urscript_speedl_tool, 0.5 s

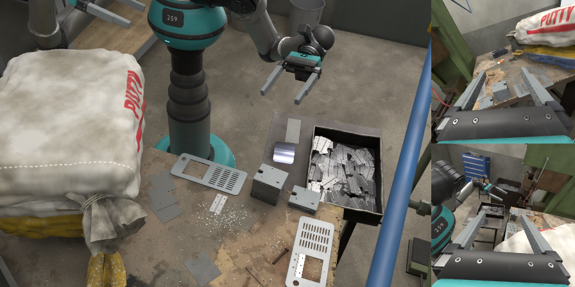R -182 490 892, 92 31 -25, -24 -7 -97, 80. L 168 636 789, -53 17 -83, -81 17 56, 80. Camera 859, 1 71 70, 100 -2 0

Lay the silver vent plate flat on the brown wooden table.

speedl(in_tool([0.000, 0.000, 0.000, 0.00, 0.00, 0.00]), a=5) # right
rq_move(0) # right
speedl(in_tool([-0.021, 0.062, 0.079, -0.36, -0.09, 0.52]), a=5) # left
rq_move(0) # left
